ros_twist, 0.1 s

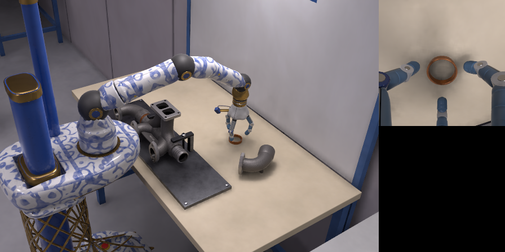R 659 -69 47, -1 2 -100, 86 51 0, 78, tips 0 -47 147, 41 23 147, -40 24 147. Base. Camera -395 -1320 1231, 44 68 -58, 85 -53 2

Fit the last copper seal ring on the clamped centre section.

twist: {linear: {x: -0.007, y: -0.011, z: -0.081}, angular: {x: 0.00, y: 0.00, z: 0.00}}
gripper: {position: 0.079}
thumb: {thumb_x: 0.000, thumb_y: 0.000, thumb_z: 0.000}
index: {index_x: 0.000, index_y: 0.000, index_z: 0.000}
middle: {middle_x: 0.000, middle_y: 0.000, middle_z: 0.000}
cmd_vel: {linear: {x: 0.000, y: 0.000}, angular: {z: 0.00}}
